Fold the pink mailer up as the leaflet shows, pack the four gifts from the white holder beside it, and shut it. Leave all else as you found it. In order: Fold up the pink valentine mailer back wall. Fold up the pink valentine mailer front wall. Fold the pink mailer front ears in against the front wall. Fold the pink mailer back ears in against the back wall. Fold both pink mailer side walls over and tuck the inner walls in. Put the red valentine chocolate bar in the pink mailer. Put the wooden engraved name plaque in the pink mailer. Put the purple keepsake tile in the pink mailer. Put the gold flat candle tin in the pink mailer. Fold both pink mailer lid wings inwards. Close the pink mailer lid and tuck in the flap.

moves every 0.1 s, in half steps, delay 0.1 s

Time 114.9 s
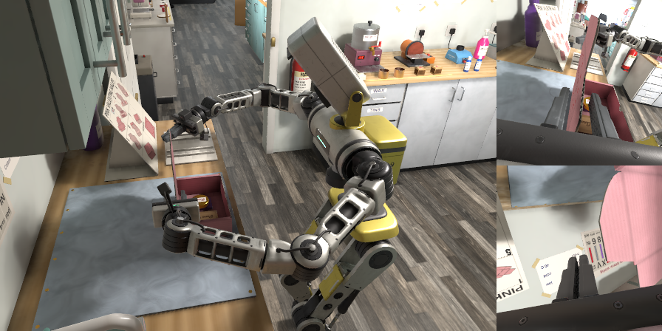C533 R431666542433522429572499431004e518665631 L451666470481521596598499519029e532665409

R506500482 L499502514
R513500470
R524500471499500502500
R536500479499500502510
R541500488500500500500
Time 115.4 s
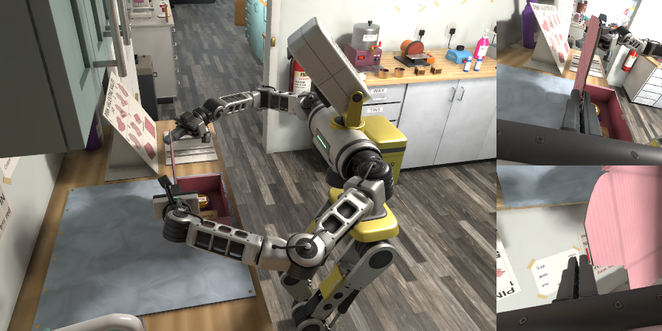C533 R434666537433521429572499431004e517667630 L451666475481521596598499519002e531665410

R548502483500496500522
R539502482500484500500
R526502482501474498516
R512502487501470498500
R504502485500470500500
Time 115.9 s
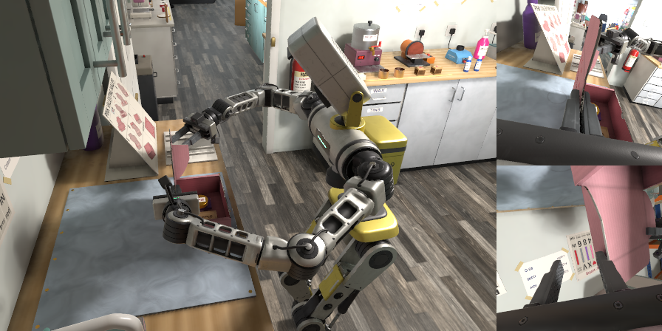C533 R443666535437522425577500436048e521665633 L451666475481521596598499520002e531666410

R500500483500470500500
R500500480500470500500e478538473
R500502480500470500500
R500502480500470500500
R500502473500464500503
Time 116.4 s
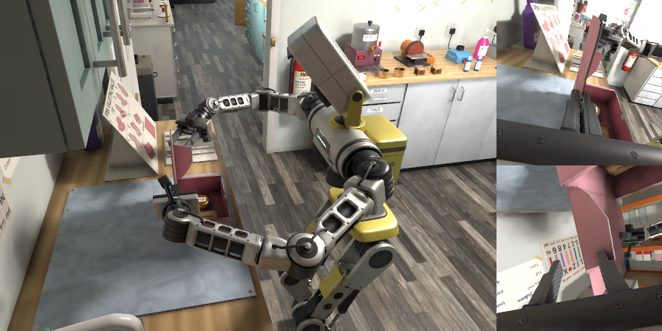C533 R444666530463522410592500462050e516670628 L450666475481521596598499519002e531665410

R502502454500444500500
R502502444500432500500
R498502453500440500500
R492502471500458500473
R491500488500478500500
